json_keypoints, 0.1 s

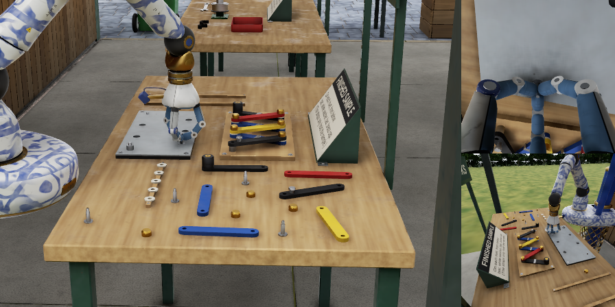R 363 359 881, 0 -1 -100, 0 100 -1, 3, tips 0 -10 131, 9 4 132, -8 4 132. Base. Camera 1043 -1329 1491, -29 90 -34, 95 31 0
{"arm": {"points": [363.2, 359.9, 1000.7, 363.0, 347.7, 880.8, 363.1, 370.6, 880.6], "thumb": [0.0, -9.7, 131.1], "index": [8.6, 4.0, 131.6], "middle": [-8.3, 4.2, 131.6]}, "base": [0.0, 0.0, 0.000]}

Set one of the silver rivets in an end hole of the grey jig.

{"arm": {"points": [363.4, 360.1, 998.8, 363.1, 349.3, 878.9, 363.2, 369.3, 878.8], "thumb": [0.0, -8.3, 130.6], "index": [5.6, 2.9, 130.1], "middle": [-5.3, 2.6, 130.1]}}
